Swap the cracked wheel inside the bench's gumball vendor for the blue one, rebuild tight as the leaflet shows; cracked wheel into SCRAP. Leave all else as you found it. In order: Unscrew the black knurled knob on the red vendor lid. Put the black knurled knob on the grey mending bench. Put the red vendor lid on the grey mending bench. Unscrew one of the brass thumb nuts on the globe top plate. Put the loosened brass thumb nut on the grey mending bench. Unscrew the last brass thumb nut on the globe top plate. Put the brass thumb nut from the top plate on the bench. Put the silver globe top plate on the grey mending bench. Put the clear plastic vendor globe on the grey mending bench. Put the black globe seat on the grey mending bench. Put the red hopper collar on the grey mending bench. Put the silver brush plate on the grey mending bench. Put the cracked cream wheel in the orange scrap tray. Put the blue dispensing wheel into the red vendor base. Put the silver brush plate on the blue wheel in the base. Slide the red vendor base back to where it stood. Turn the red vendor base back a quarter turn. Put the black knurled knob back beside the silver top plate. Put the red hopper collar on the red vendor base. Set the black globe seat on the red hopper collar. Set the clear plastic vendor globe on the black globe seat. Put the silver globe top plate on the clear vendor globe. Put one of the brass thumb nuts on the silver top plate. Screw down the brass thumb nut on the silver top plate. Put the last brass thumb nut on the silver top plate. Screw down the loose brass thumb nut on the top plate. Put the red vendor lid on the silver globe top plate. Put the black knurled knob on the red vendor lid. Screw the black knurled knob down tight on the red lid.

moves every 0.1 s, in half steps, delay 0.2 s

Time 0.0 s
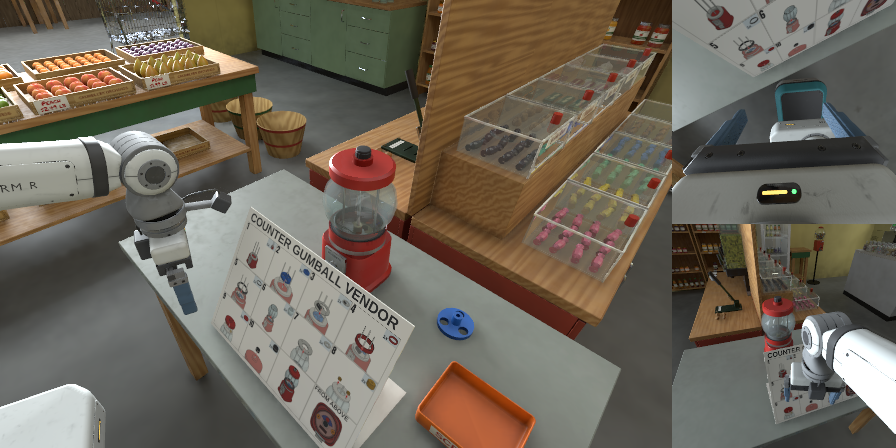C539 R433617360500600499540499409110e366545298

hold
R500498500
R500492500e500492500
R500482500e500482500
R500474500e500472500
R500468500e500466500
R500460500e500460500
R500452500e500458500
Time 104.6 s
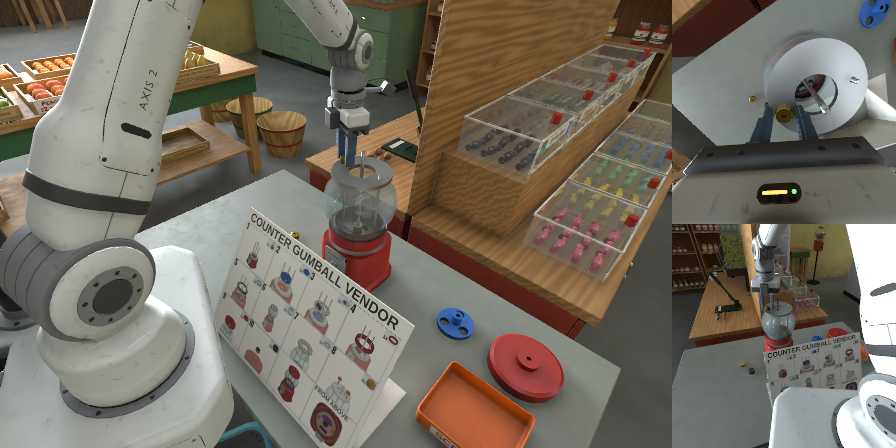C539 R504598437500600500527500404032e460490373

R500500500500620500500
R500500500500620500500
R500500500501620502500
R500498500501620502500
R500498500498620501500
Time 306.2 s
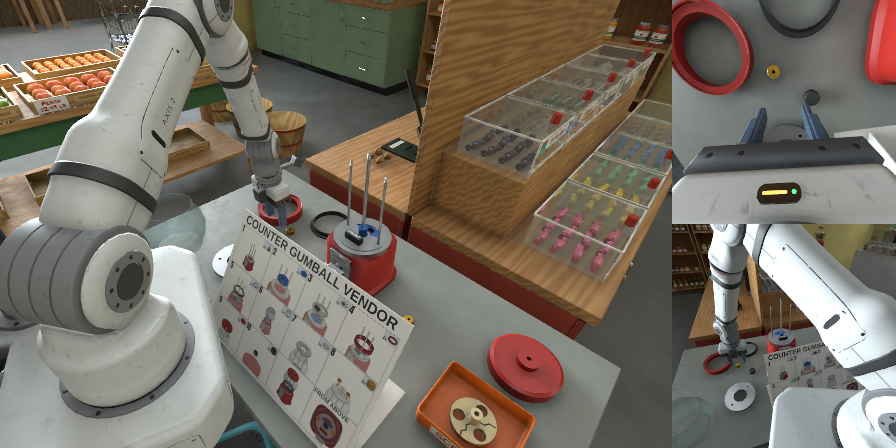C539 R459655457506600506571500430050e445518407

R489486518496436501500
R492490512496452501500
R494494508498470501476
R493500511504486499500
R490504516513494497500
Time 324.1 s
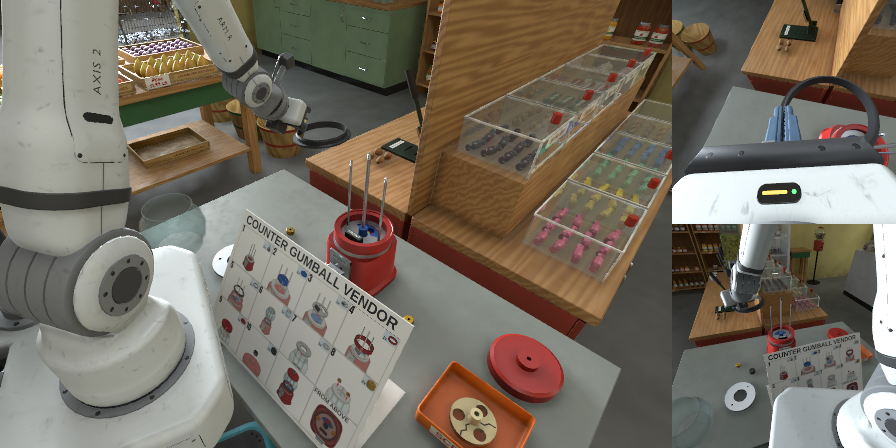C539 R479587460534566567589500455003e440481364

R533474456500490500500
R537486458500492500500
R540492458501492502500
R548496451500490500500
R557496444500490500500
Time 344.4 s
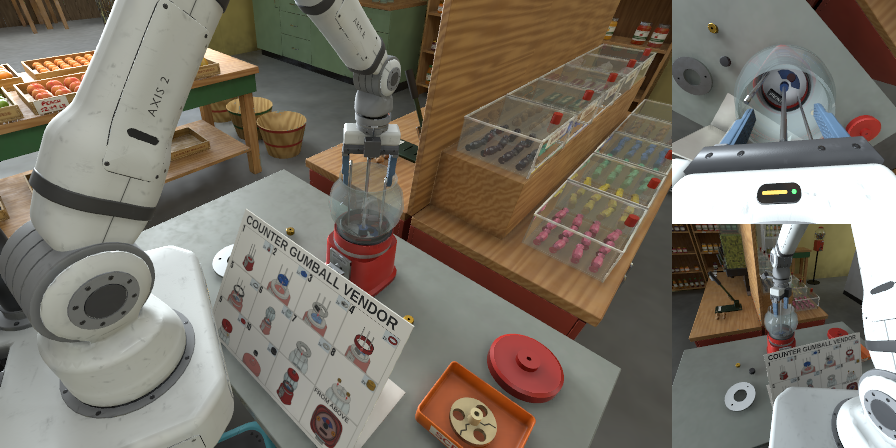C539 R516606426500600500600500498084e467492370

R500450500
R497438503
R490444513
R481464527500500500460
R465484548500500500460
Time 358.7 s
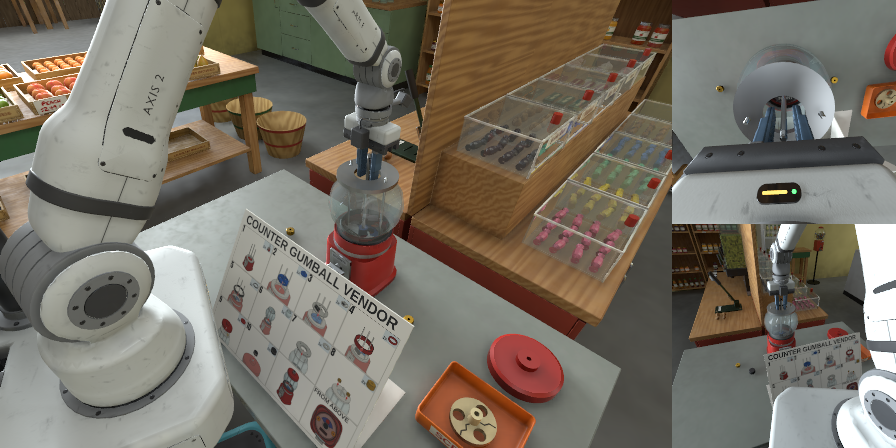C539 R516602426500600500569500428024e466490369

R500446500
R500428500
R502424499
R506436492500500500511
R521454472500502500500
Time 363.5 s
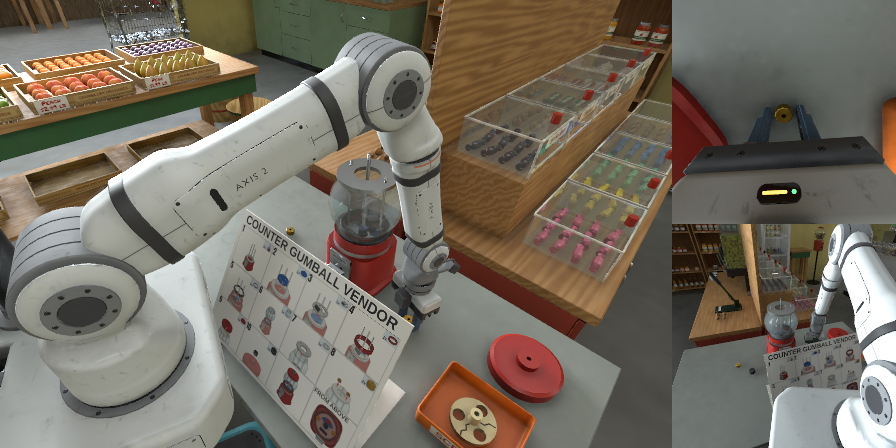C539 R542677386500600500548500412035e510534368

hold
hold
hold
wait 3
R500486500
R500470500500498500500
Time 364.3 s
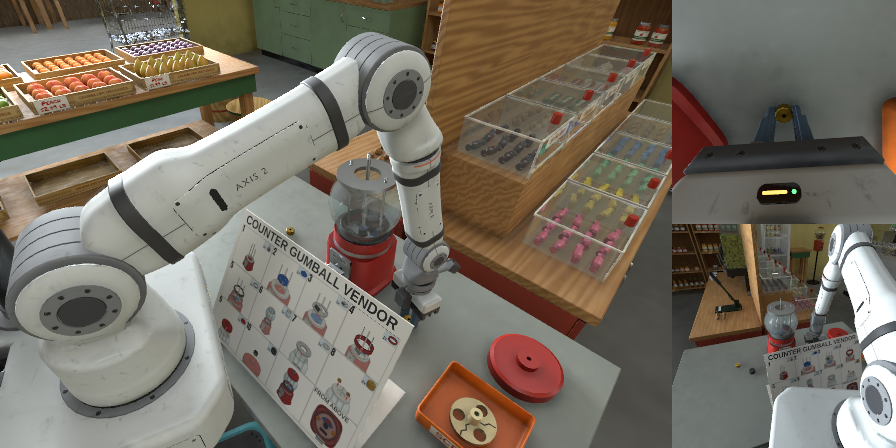C539 R543677386500600500548500412023e509534368

R496448498502488499500
R492428499500474500500
R486412499500454500500
R482402497500436500500
R479396497500428500500
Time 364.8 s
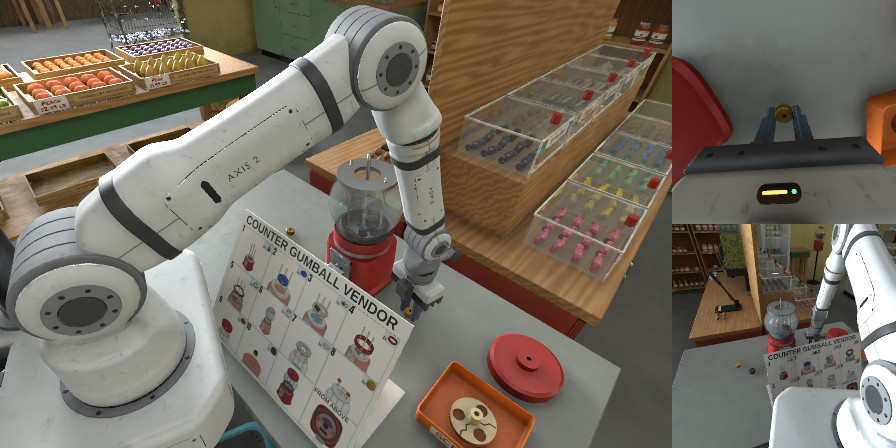C539 R542667386500600500556500417023e506525366

R478394495498426501500
R476392497498426501500
R477392498500426500500
R479392497500426500500
R478394495500426500500
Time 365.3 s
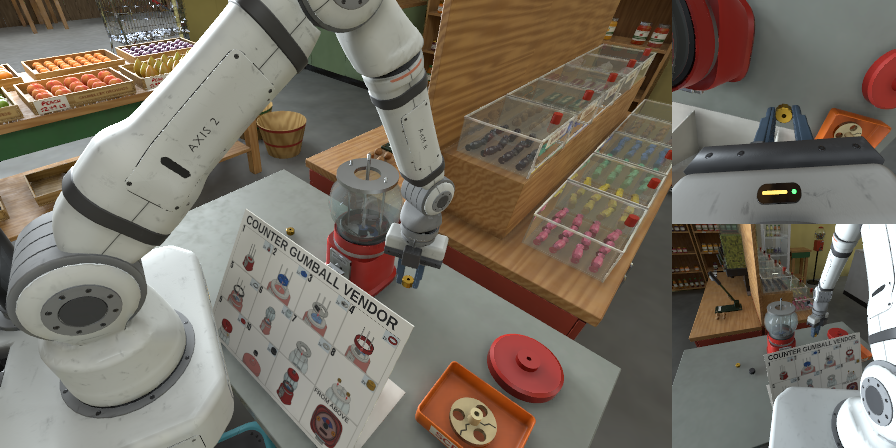C539 R536639385500600500595500468023e491503360

R479394497500424500500
R477394498500424500500
R472396508500420500500
R463402521500412500500
R454420542498408501500
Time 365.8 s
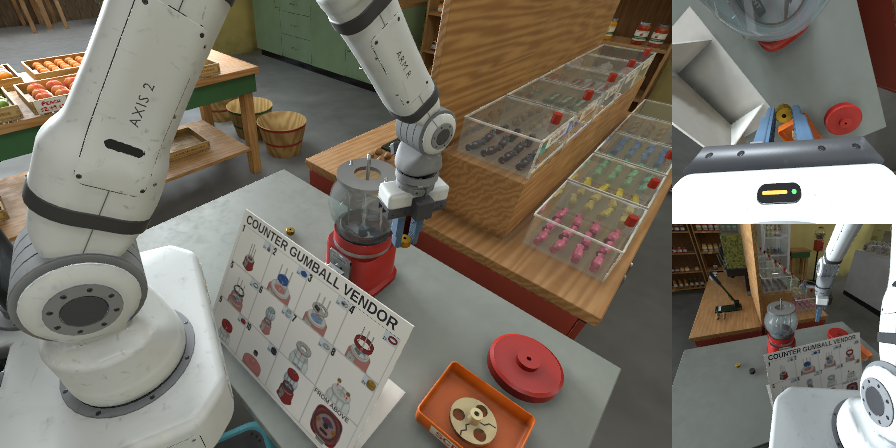C539 R530610384500600500593499537023e473486350

R446438559498406501500
R441464576500410500500
R435482584501418502500
R436494589501422502500
R442500592503424500500
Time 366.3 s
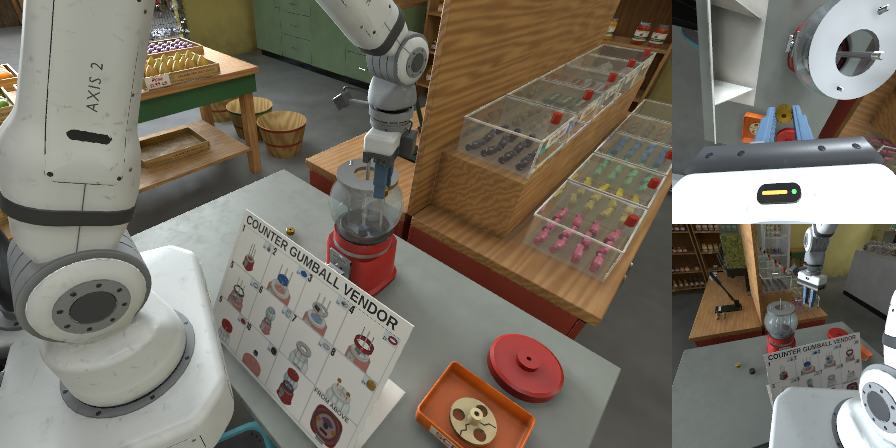C539 R517590396500600499534500594023e458479349

R457502597503424500500
R475502600500422500500
R500502592500430500500
R515504579501444502500
R517508554503462500500
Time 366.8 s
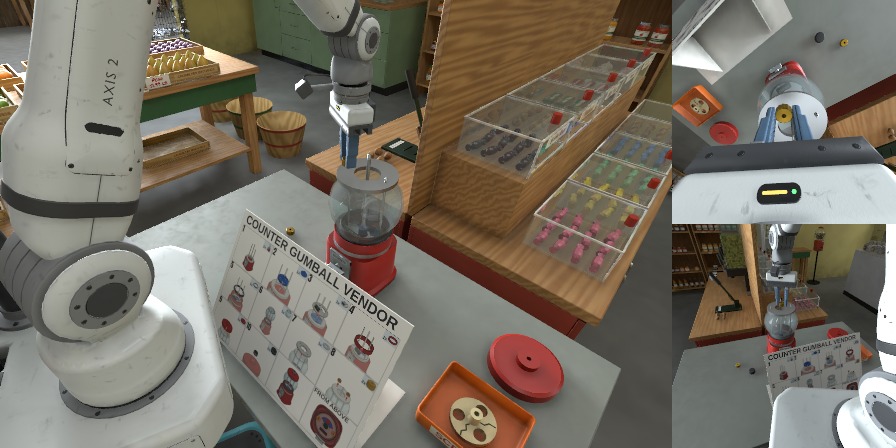C539 R504589421500600499463501593023e455482360

R513514534503476500500
R506524516502488499500
R501532504500496500500
R499532498
R500524500
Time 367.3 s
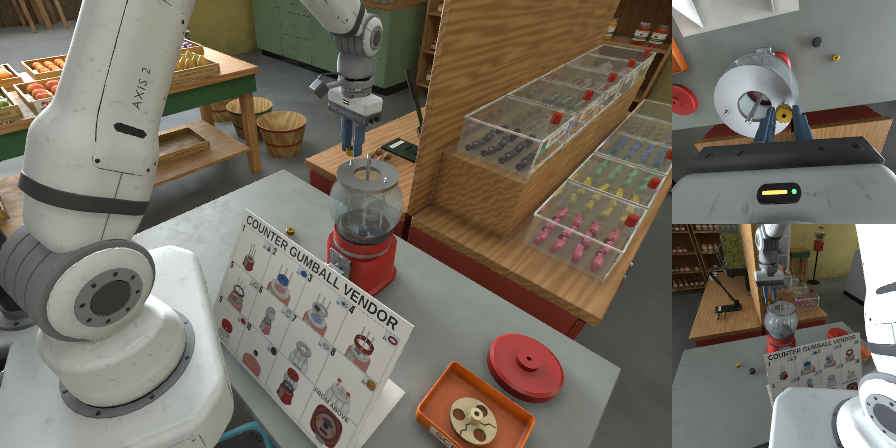C539 R507593435500600500434500575023e460488370

R500514500
hold
hold
R500506500500550500500
R500506500500600500500
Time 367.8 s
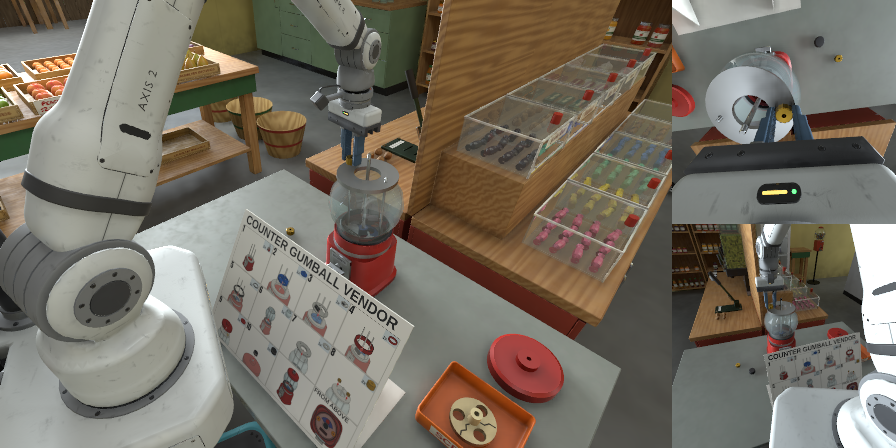C539 R507597435500600500434500575023e461490371

R500504500500620500500
R500504500500620500500
R500504500500622500500
R500504500498622501500
R500504500498622501500
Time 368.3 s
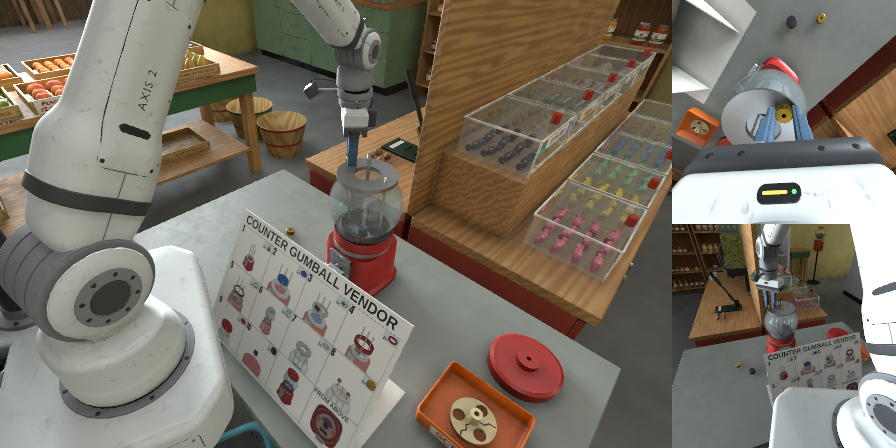C539 R507597435500600500508500600023e461490371

R500504500500622500500
R500504500501622502500
R500504500500622503500
R500504500498622501500
R500504500498622501500
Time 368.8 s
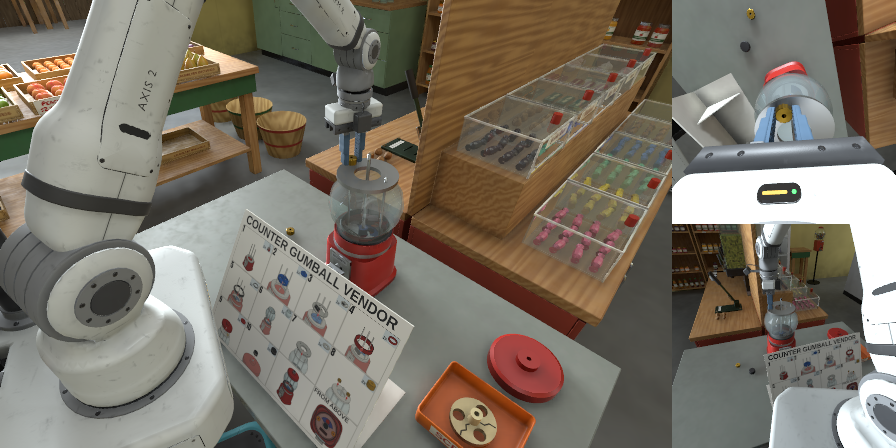C539 R507598435500600500593500536023e461490371

R500504500501622502500
R500504500501622502500
R500504500500622503500
R500504500500622503500
R500504500500622503500
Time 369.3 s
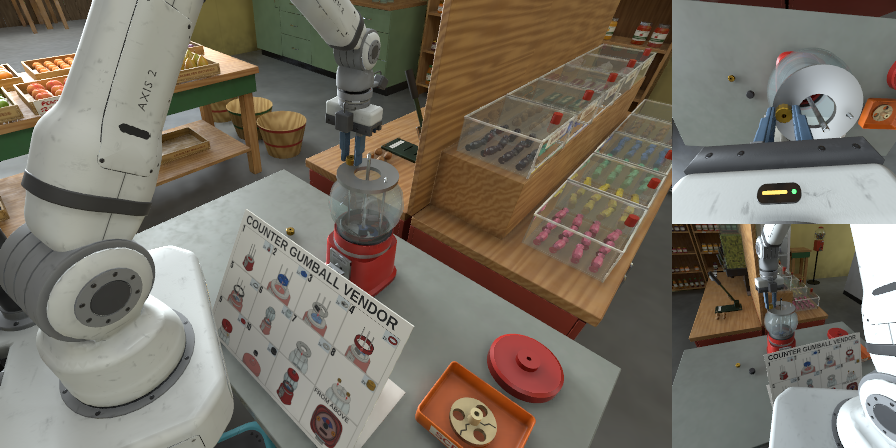C539 R507598435501600500573500432023e461490371

R500504500501622502500
R500504500500622500500
R500504500500622500500
R500502500501622502500
R500502500501622502500
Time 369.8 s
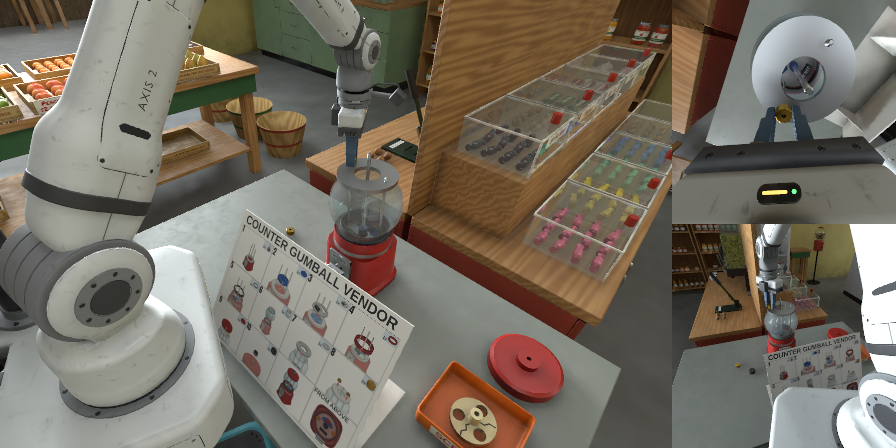C539 R507598435501600500470500405023e461490371

R500502500500622500500
R500502500498622501500
R500502500501622502500
R500502500501612502500
R500502500500572500500
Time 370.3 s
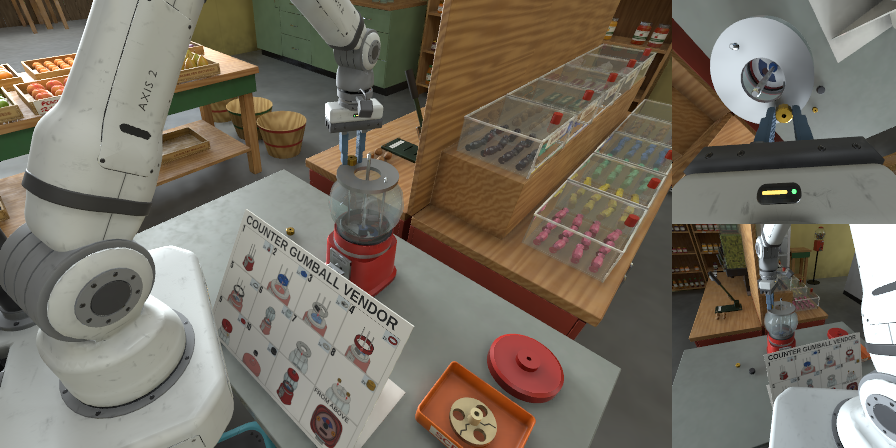C539 R507598435500600500401500485023e461490371

hold
hold
hold
R500502500500500500510
R500502500500500500509
hold
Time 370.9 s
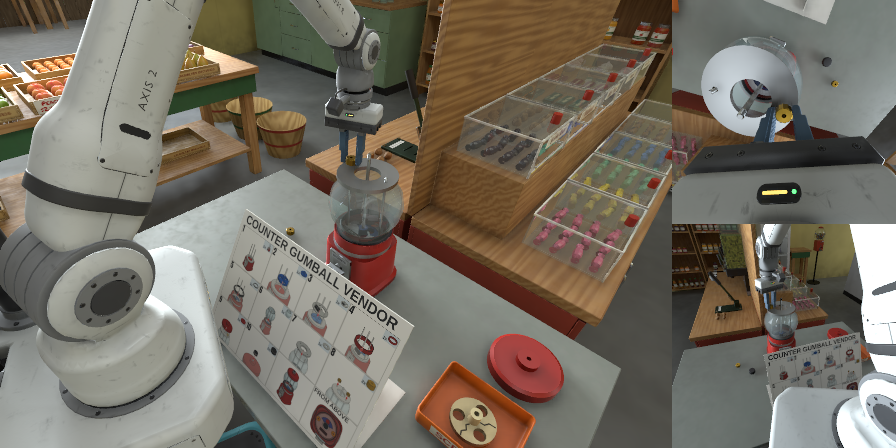C539 R507598435501600500408501538023e461490371

hold
hold
hold
R500500500500474500500
R500500500500426500500
R500500500500392500500
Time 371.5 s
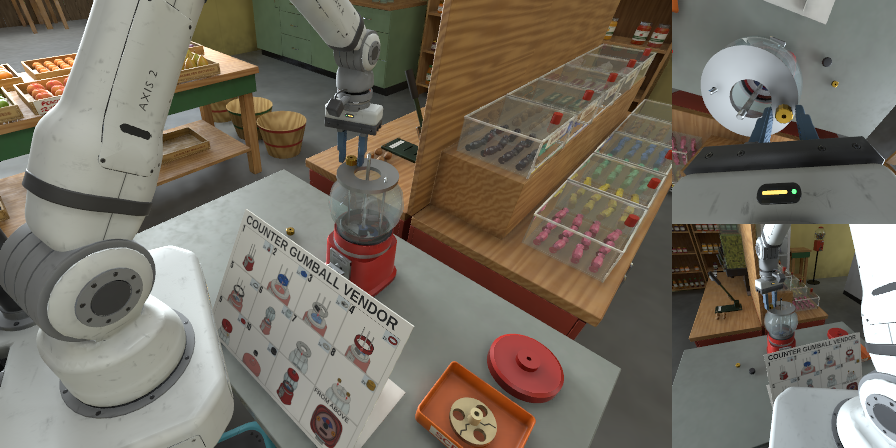C539 R507598435501600500407501536032e461490371

R500498500500382500500
R500498500500380500500
R500500500500380500500
R499500498500380500500
R499500498500380500500
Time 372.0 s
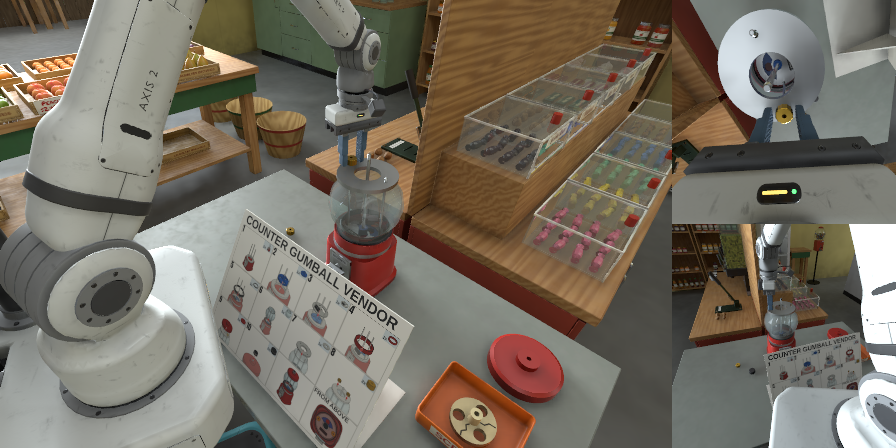C539 R507598435500600500420500441032e461490371

R500498500500380500500
R500500500500380500500
R500500500500380500500
R500500500500380500500
R500498500500380500500
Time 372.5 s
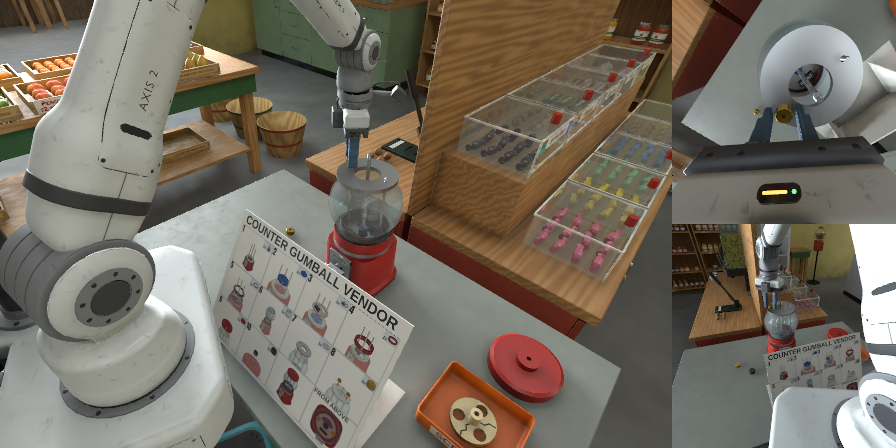C539 R507598435500600500518500402032e461490371

R500498500500380500500
R500500500502380499500
R500500500502380499500
R499500498500380500500
R500498500500380500500
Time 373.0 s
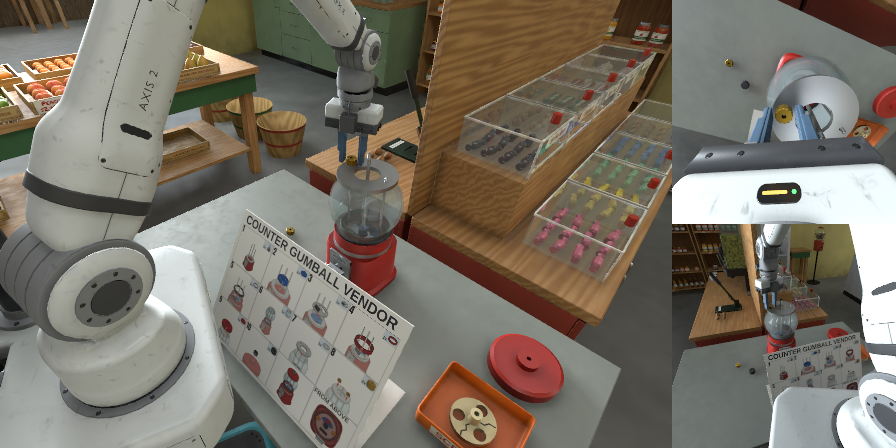C539 R507598435500600500597500474032e461490371

R500500500500380500500
R500500500502380499500
R500500500502380499500
R500498500500380500500
R500498500500380500500
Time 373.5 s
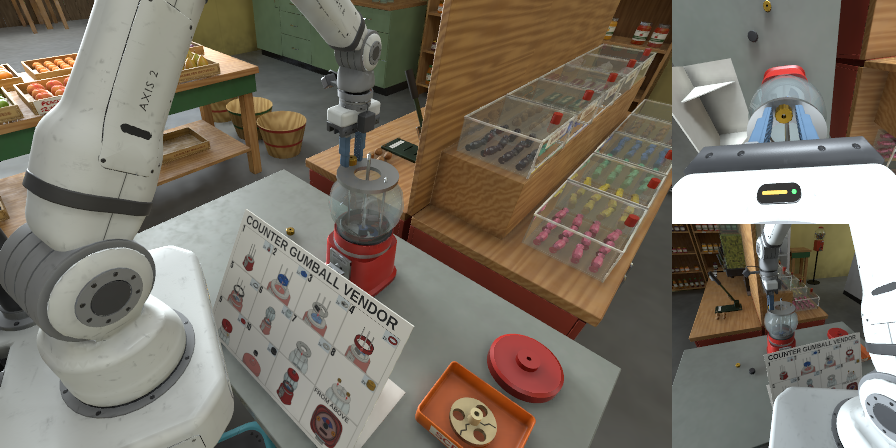C539 R507598435500600500565500576032e462490371

R500500500502380499500
R499500498502380499500
R499498498502380499500
R500498500500408500468
R500500500500454500500
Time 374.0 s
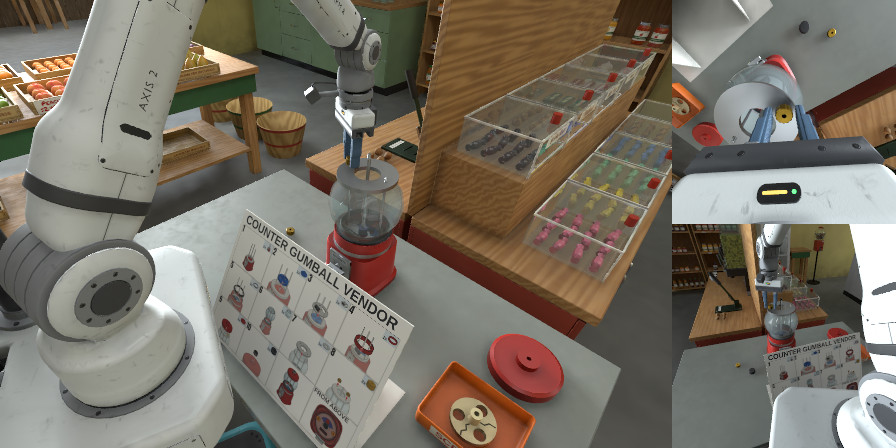C539 R507598435500600500460500592032e461490371

hold
hold
hold
hold
R500500500500528500500
R500500500500576500500
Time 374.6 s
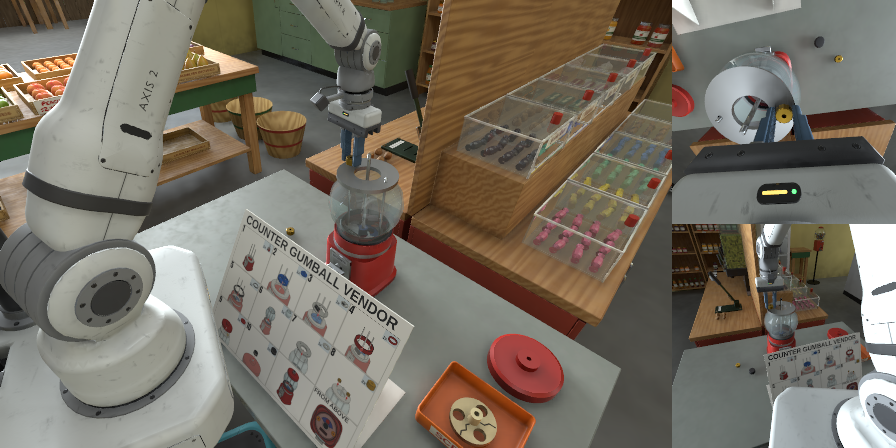C539 R507598435500600500434500575023e461490371

R500500500500608500500
R500500500500618500500
R500500500498620501500
R500500500498620501500
R500500500500620500500
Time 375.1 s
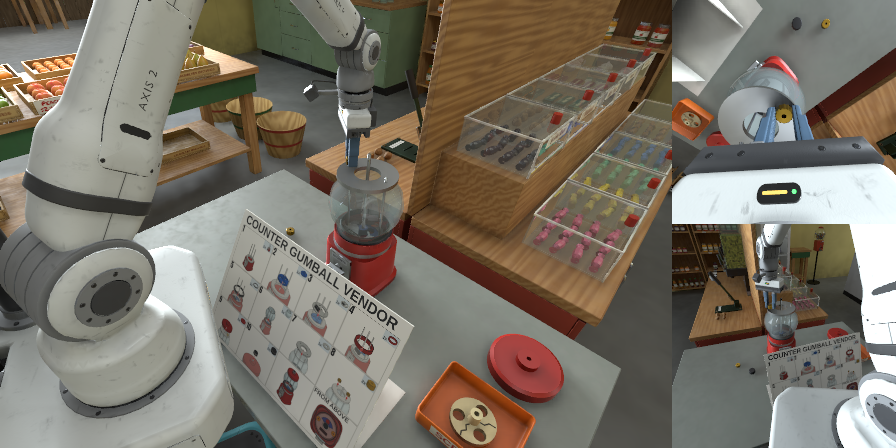C539 R507598435500600500497500600023e461490371

R500500500500620500500
R500500500498620501500
R500500500498620501500
R500500500498620501500
R500500500498620501500
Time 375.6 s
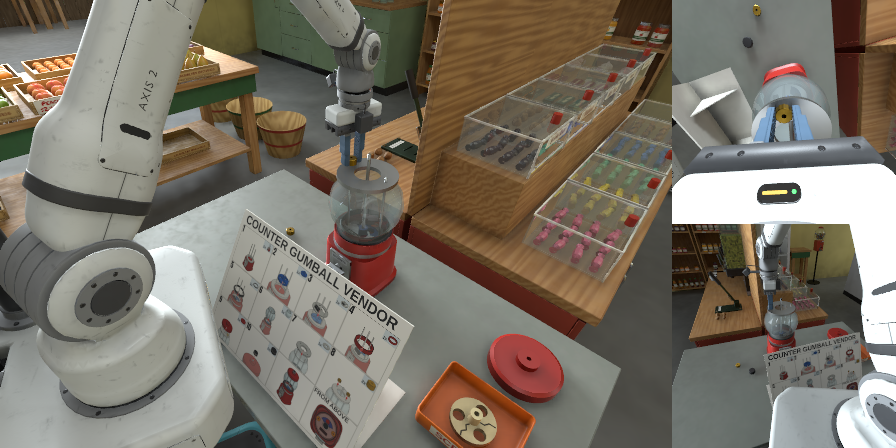C539 R507598435500600500589500546023e461490371

R500500500501620502500
R500500500501620502500
R500500500500620503500
R500500500500620503500
R500500500501620502500
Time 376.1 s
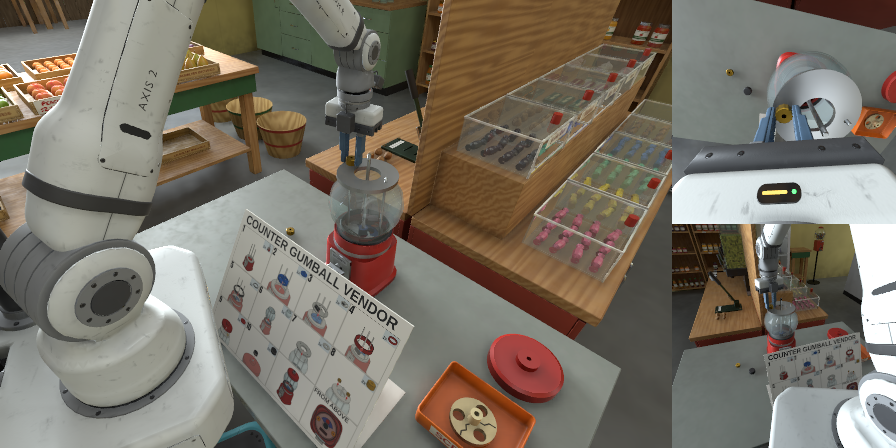C539 R507598435501600500580500440023e461490371

R500500500500620500500
R500500500500620500500
R500500500500620500500
R500500500501620502500
R500500500501620502500
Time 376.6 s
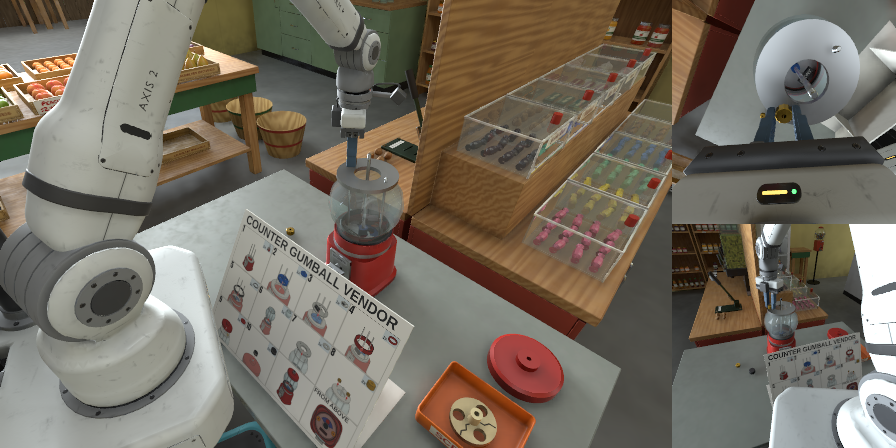C539 R507598435500600500481500402023e461490371

R500500500500620500500
R500500500500620500500
R500500500498620501500
R500500500498620501500
R500500500500594500500
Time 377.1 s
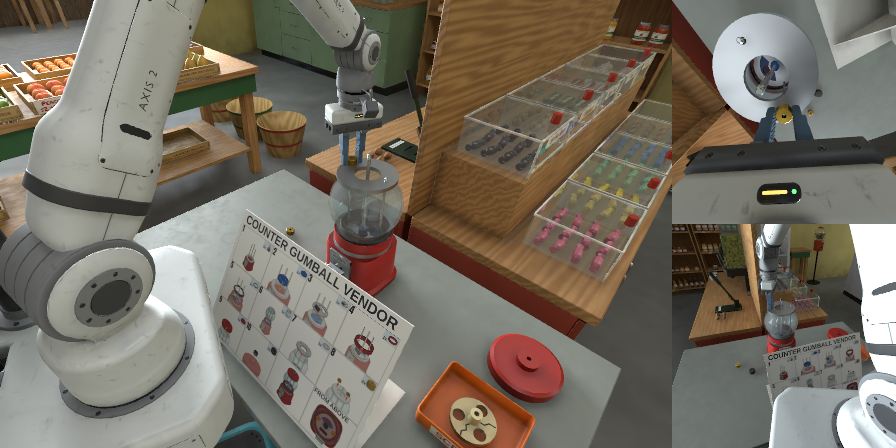C539 R507598435500600500403500475023e461490371

R500500500500546500500
hold
hold
R500500500500500500510
R500500500500500500509
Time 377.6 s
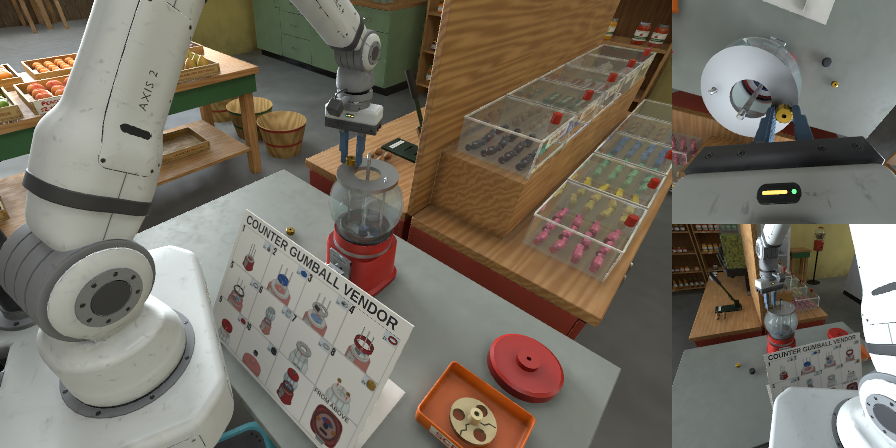C539 R507598435500600500408500538023e461490371

hold
hold
R500500500500492500500
R500500500500450500500
R500498500500406500500
R500498500500386500500
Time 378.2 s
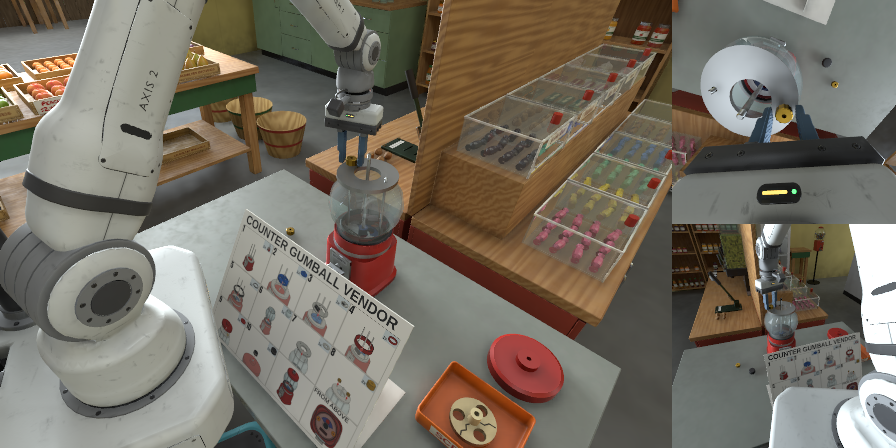C539 R507598435500600500407500536032e461490371

R500500500500380500500
R499500498500380500500
R500500500500380500500
R500500500500380500500
R500500500500380500500
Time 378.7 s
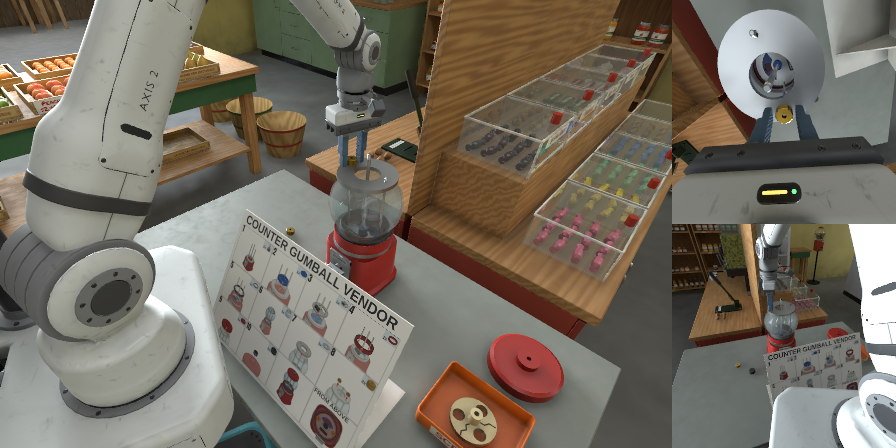C539 R507598435500600500419500441032e461490371

R500500500501380502500
R499498498501380502500
R500498500500380500500
R500500500502380499500
R500500500502380499500
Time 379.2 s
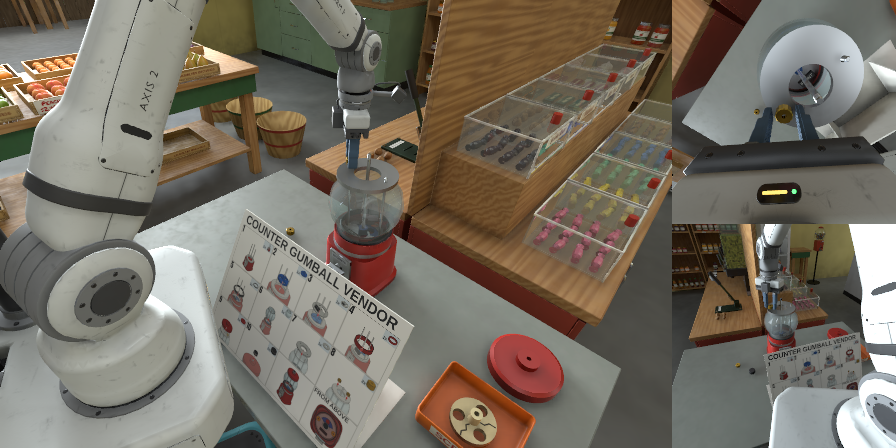C539 R507598435500600500518500402032e462490371

R500500500500380500500
R500500500499380498500
R500500500502380499500
R499498498502380499500
R499498498500380500500
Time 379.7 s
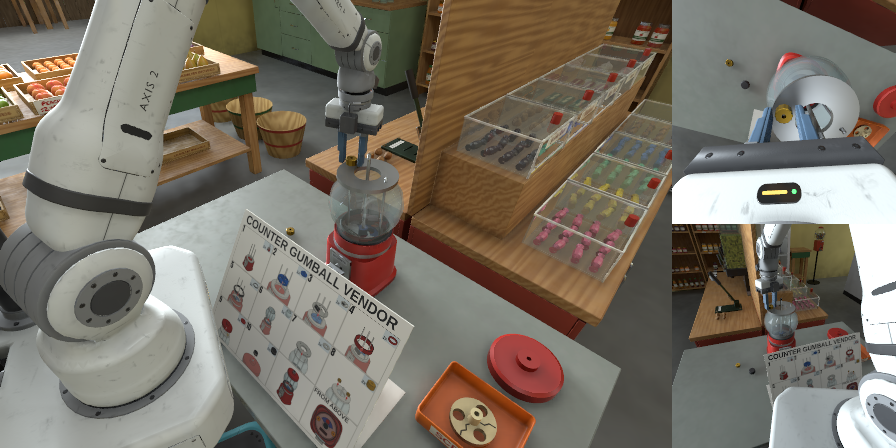C539 R507598435500600500596500474032e462490372

R498500501500380500500
R501502502500380500500
R502500499502380499500
R499498498502380499500
R499498498502380499500
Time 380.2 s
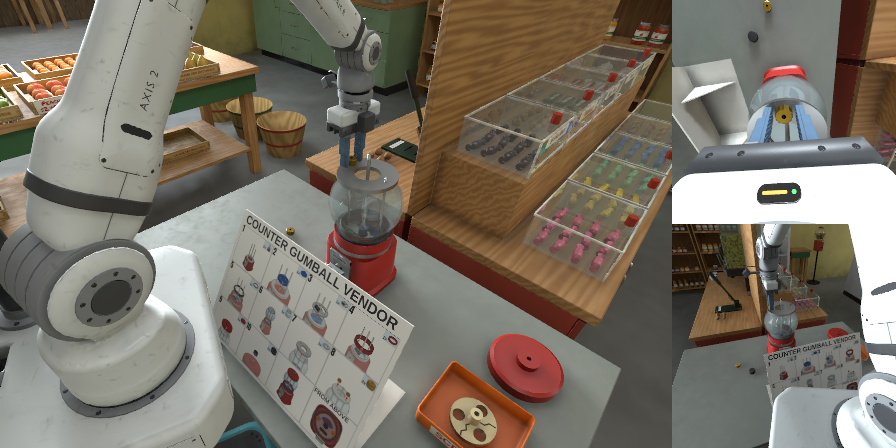C539 R507598435500600500566500576032e462490372

R500500500500380500500
R500500500500380500500
R500500500502388499468
R500500500502430499500
hold
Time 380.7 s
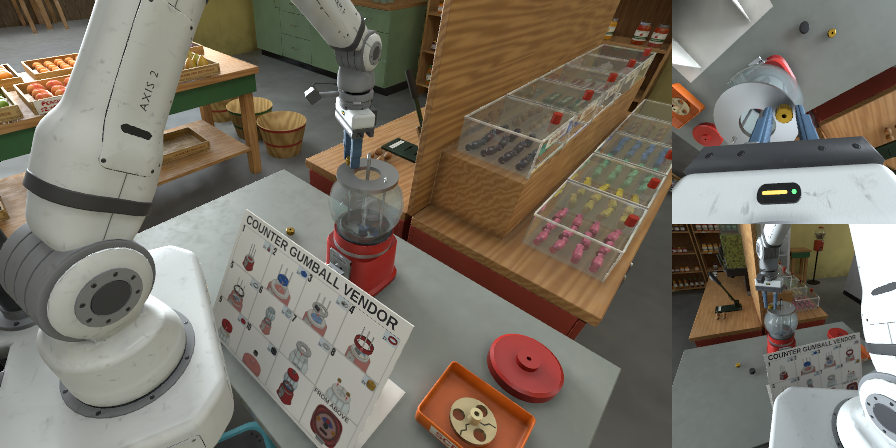C539 R507598435500600500460500592032e462490371

R500500500500496500500
R500500500500508500500
R500500500500550500500
R500500500500596500500
R500500500498616501500
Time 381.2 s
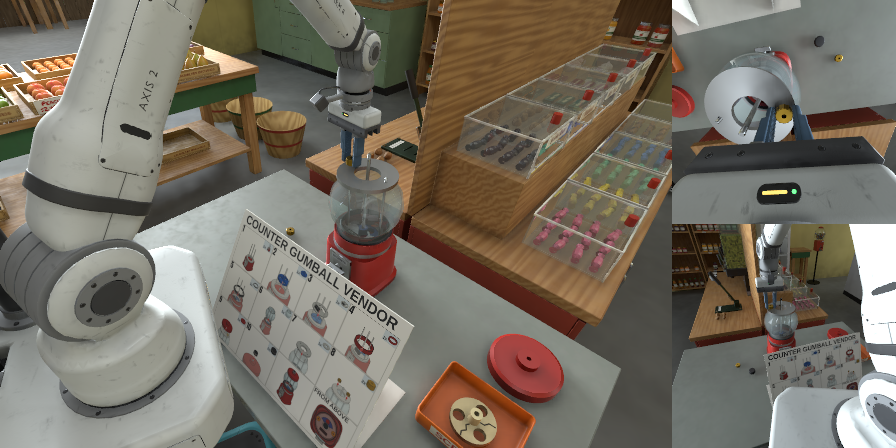C539 R507598435500600500436500576024e461490371

R500500500498618501500
R500500500500620500500
R500500500500620500500
R500500500500620500500
R500500500498620501500
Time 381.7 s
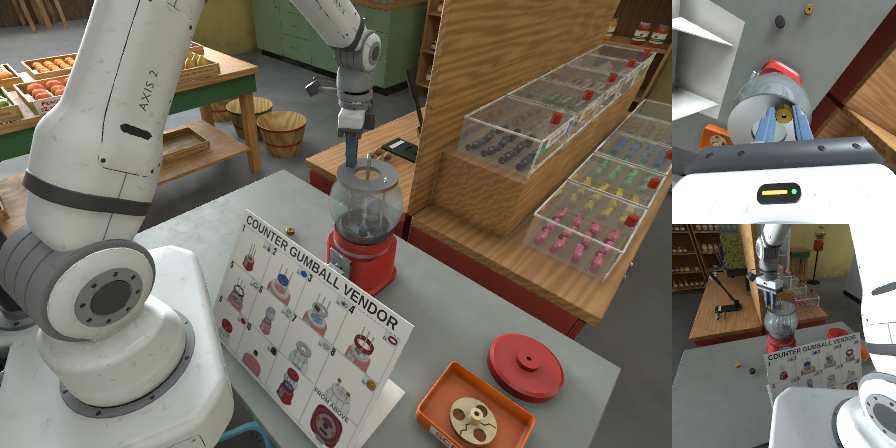C539 R507598435500600500531500595024e461490371

R500500500498620501500
R500500500498620501500
R500500500498620501500
R500500500501620502500
R500500500501620502500
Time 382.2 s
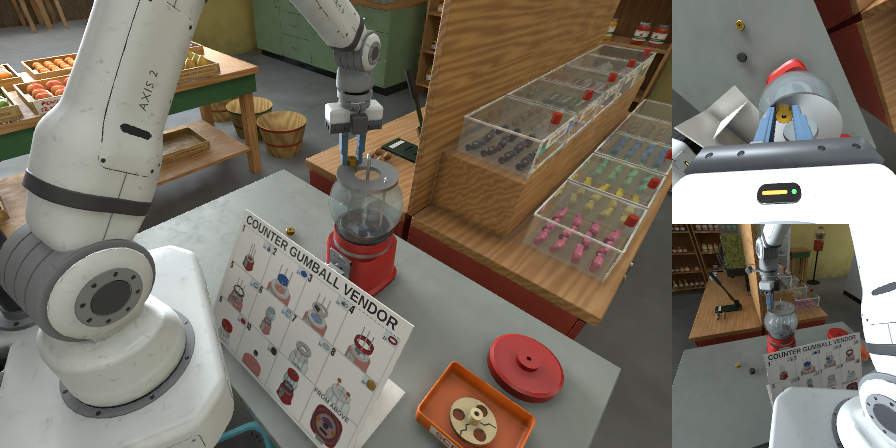C539 R507598435500600500599500514024e461490371

R500500500500620503500
R500500500500620503500
R500500500500622503500
R500500500500622500500
R500500500500620500500
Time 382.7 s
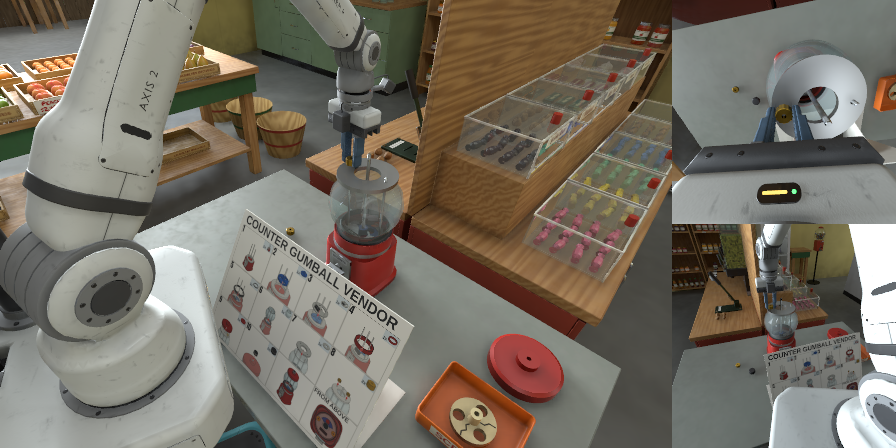C539 R507598435500600500556500417024e462490372

R500500500500620500500
R500500500500620500500
R500500500500620500500
R500500500500620500500
R500500500500620500500
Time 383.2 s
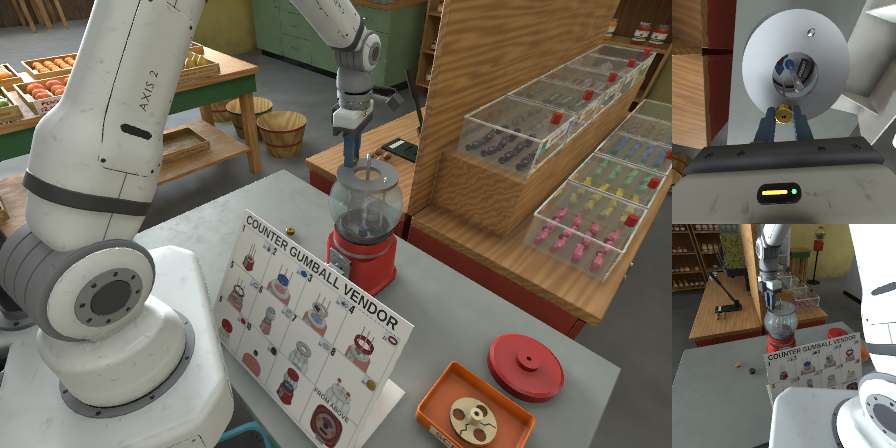C539 R507598435500600500449500414024e462490371

R500500500501620502500
R500500500500620503500
R500500500498612501500
R500500500498570501500
R500500500500526500500
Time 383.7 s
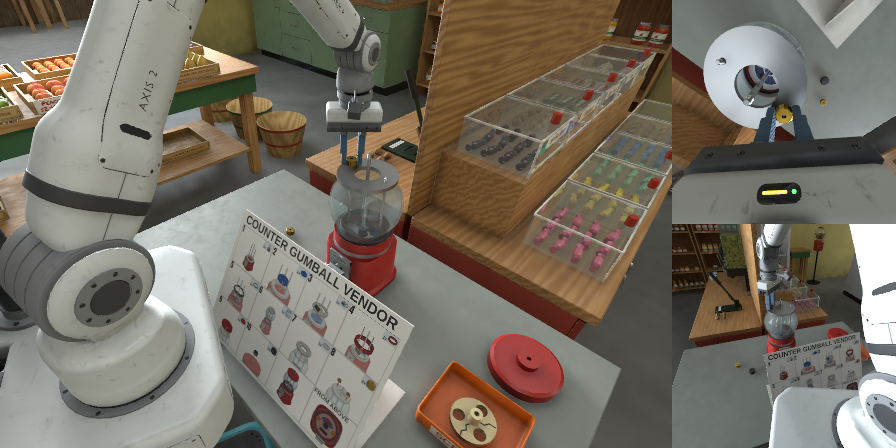C539 R507598435500600500400500508024e462490371

hold
hold
R500500500500498500510
R500500500500498500509
R500500500500500500500
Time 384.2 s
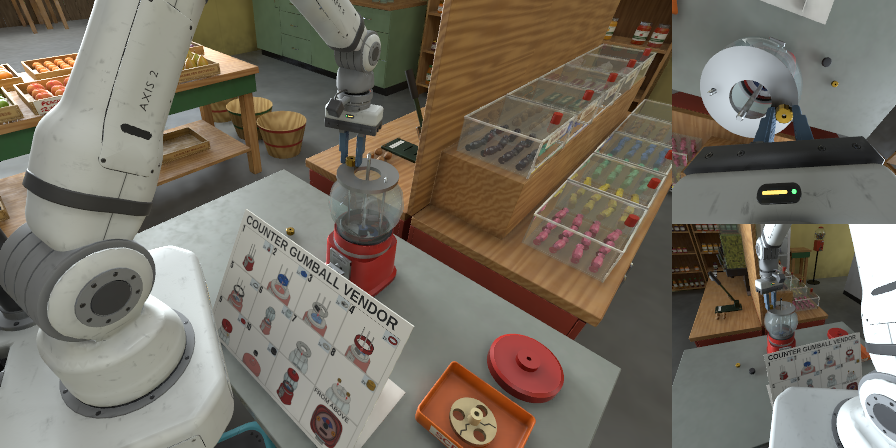C539 R507598435500600500408500539023e462490371

hold
R500500500500492500500
R500500500500450500500
R500500500500406500500
R500500500500384500500
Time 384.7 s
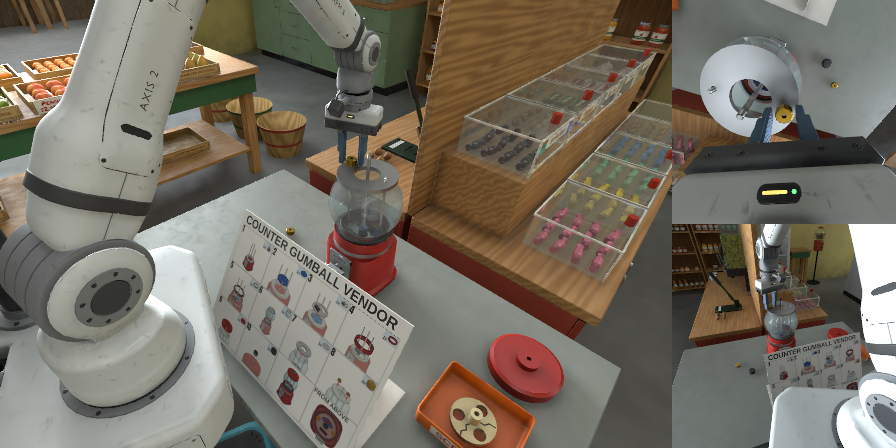C539 R507598435500600500405500532032e462490372

R500500500502380499500
R500498500502380499500
R499498498500380500500
R499500498500380500500
R500500500500380500500
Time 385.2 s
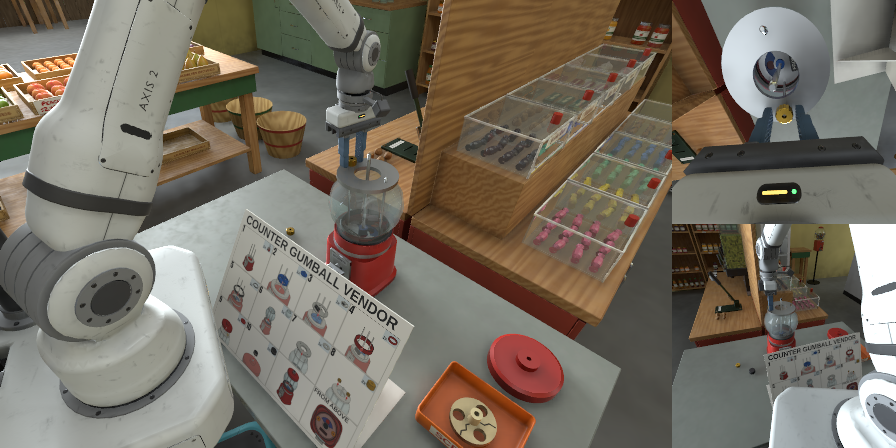C539 R507598435501600500427501432032e461490371

R500500500500380500500
R500500500500380500500
R500500500500380500500
R500500500500380500500
R500500500500380500500
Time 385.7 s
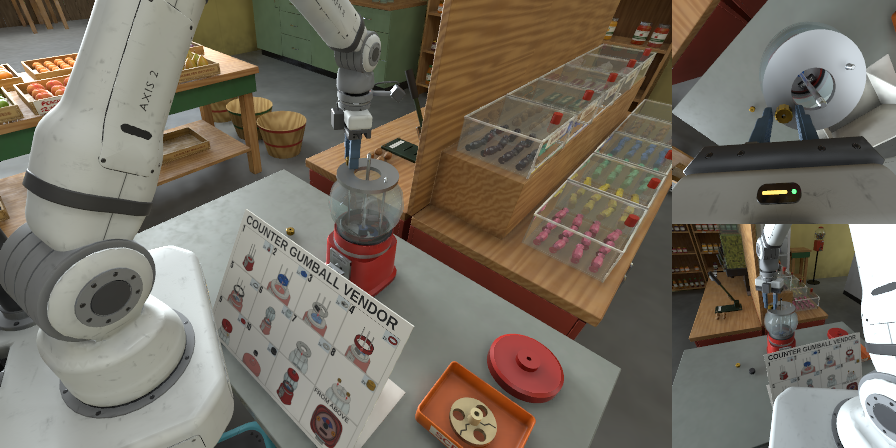C539 R507598435500600500529500404032e462490371

R500498500502380499500
R500498500502380499500
R500498500500380500500
R500500500499380498500
R500500500502380499500
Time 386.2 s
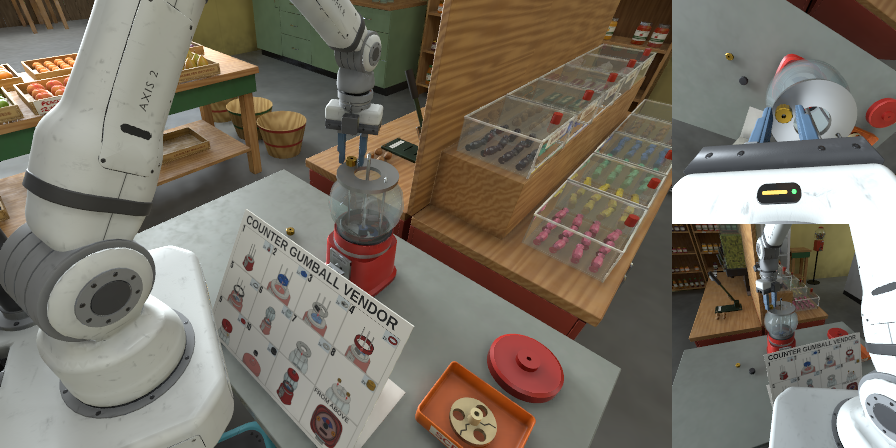C539 R507598435500600500599500485032e462490371

R499500498502380499500
R499500498500380500500
R500500500500380500500
R501500502502380499500
R500498500502380499500
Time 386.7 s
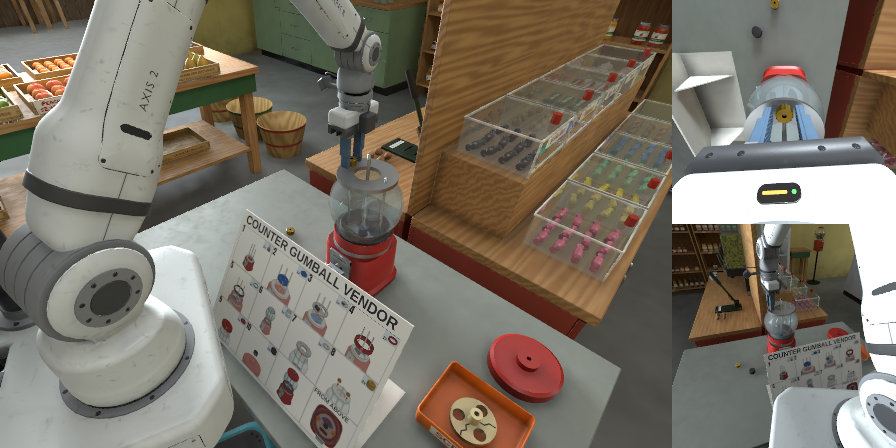C539 R507598435500600500556500583032e462490371

R499498498500380500500
R500500500500380500500
R500500500502388499468
R500500500502430499500
hold
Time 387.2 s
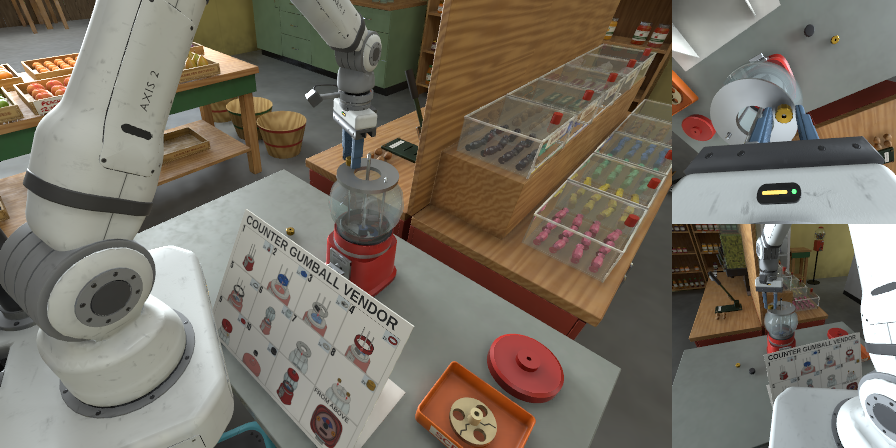C539 R507598435500600500451500587032e462490372

hold
R500500500500508500500
R500500500500550500500
R500500500500594500500
R500500500498616501500
